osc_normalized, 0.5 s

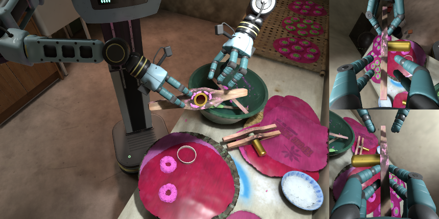R 505 102 471, 42 70 -57, 83 -4 56, 10, tips 18 -12 130, 19 14 130, -19 15 130, -19 -12 130. L 492 222 499, 43 -61 -67, -84 1 -55, 43, tips 19 29 131, 19 -30 131, -19 -30 131, -19 29 131. Camera 879 -62 917, -60 18 -78, 28 96 -1

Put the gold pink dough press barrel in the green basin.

[0.000, 0.000, 0.000, 0.000, 0.000, 0.000, 1.00, 0.000, 0.000, 0.000, 0.000, 0.000, 0.000, 0.000, 0.000, 0.000, 0.000, 0.000, 0.000, 0.085, -0.118, -0.131, 0.009, -0.011, -0.002, 0.56, 0.000, -0.046, 0.000, 0.000, 0.042, 0.000, 0.000, 0.042, 0.000, 0.000, -0.032, 0.000]
